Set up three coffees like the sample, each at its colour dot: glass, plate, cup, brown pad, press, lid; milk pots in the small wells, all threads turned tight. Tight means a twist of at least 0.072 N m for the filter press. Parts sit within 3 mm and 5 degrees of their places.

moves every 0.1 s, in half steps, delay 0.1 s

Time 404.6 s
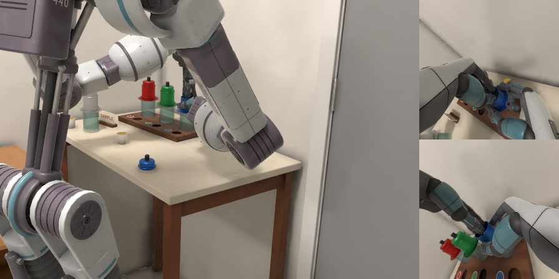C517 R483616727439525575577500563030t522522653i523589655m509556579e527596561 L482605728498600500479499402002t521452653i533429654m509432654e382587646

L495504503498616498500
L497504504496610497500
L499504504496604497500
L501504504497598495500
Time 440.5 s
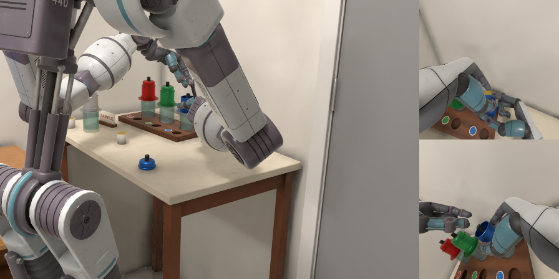C517 R482616728439525575577500563030t522522653i523589655m509556579e527596561 L480596730563574477471495404017t522470654i523418655m508446593e382602628

L497516504494516466500t500495500m501500500
L495516503494516466500t500496499i500503499m500500499
L497520504494512475500t500491498i501509498m500500496
L498530502t500499500i500499500m500500501
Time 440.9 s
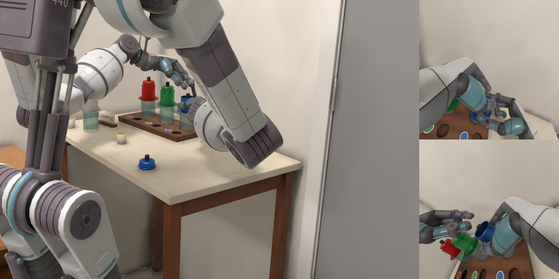C517 R482616728439525575577500563030t522522653i523589655m509556579e527596561 L479598730574559468461499408011t522465653i523422654m509446592e382603626

L502526500499502496500t500499500i500500501m500500501
L500516500500500498500t500503501i499494501m500500503
hold
L500500500
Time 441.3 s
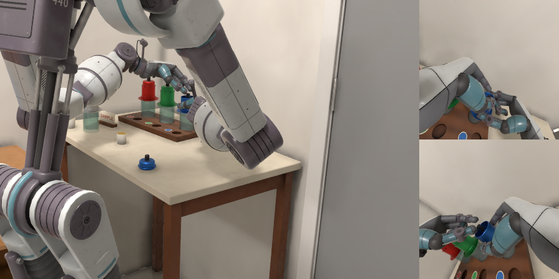C517 R482616728439525575577500563030t522522653i523589655m509556579e527596561 L479602730576556466459500409009t522463653i523422655m509446593e382604624

hold
L502502500t500499500i500501500
L504510499t500496500i501504500
L509518497
L509522497i500504500
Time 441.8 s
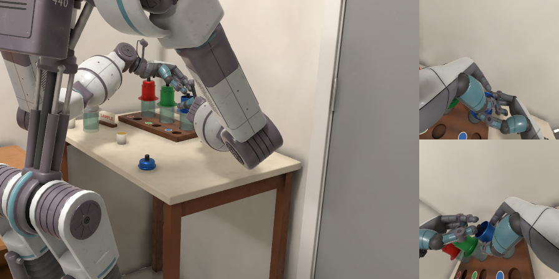C517 R482616728439525575577500563030t522522653i523589655m509556579e527596561 L480603730576556467460500409009t522463653i523421655m509446593e383604624

L504518499t500497500i500504500
L500512500t500497500i500504500
L500508500i500504500
Lt499502500i500504500
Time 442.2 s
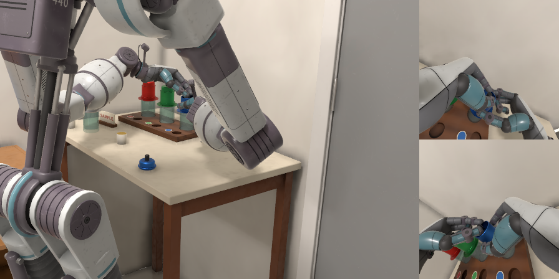C517 R482616728439525575577500563030t522522653i523589655m509556579e527596561 L481606730576556467460500409003t522459653i524426655m509446593e383605623

Lt500494498i501506498m500500499
Lt501479493i503519492m500500496
Lt503466486i506530485
Lt504464484i507533483m500500496
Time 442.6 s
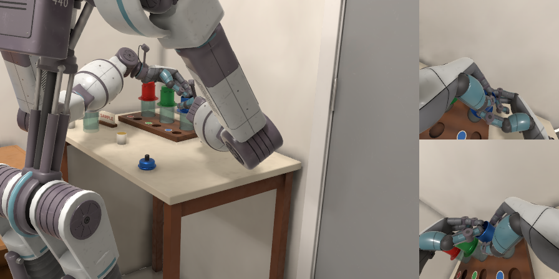C517 R482616728439525575577500563030t522522653i523589655m509556579e527596561 L481607730576556467460500409000t522457652i524430654m509446591e383605623

L500502502500502500500t504465485m500500496
L499502504500512500500t504466485m500500496
L501502506500522500500m500500496
L503502509500530500500m500500496
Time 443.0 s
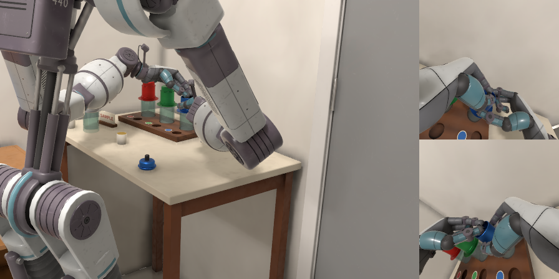C517 R482616727439525575577500563030t522522653i523589655m509556579e527596561 L481607729574556463455500411000t522456652i524430654m509446586e383604624

L502502511500536500500
L503502509500538502500m500500496
L503500509500538502500
L504500509500538500500
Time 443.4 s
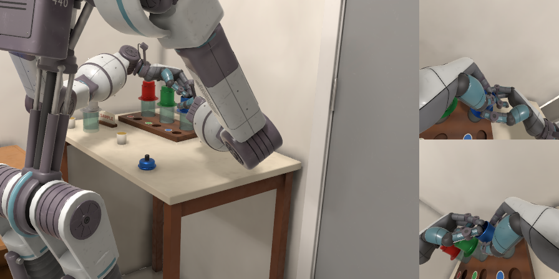C517 R482616728439525575577500563030t522522653i523589655m509556579e527596561 L481607730563556446435500424000t524457652i525431654m509445581e385596635

L504500509500538500500i506531484m500499498
L505500507500536500500
L503500507500532500500
Rt498514498 L501500504500520500500
